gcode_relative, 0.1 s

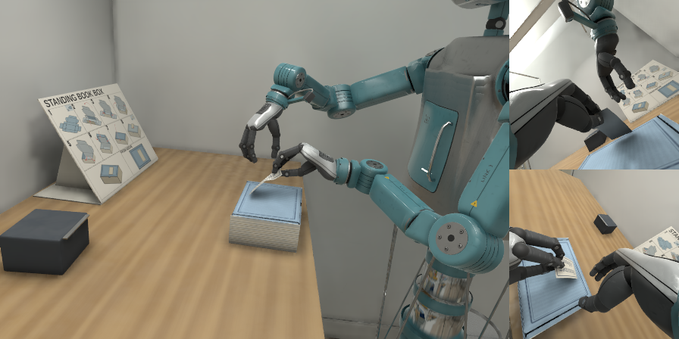R 528 -36 160, -16 6 -98, 84 54 -10, 47, tips 15 16 124, 21 78 126, 4 78 125. L 486 33 145, 85 -5 -53, -53 -7 -84, 0, tips 15 -40 124, 21 -50 125, 4 -53 125. Base. Camera 499 918 439, 5 -95 -32, -99 -8 8

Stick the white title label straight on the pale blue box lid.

T1 G91 G1 X0.0 Y0.0 Z0.0 A0.0 B0.0 C0.0 S47.3
T2 G91 G1 X-0.9 Y0.2 Z-5.6 A-0.8 B-0.2 C0.5 S0.0
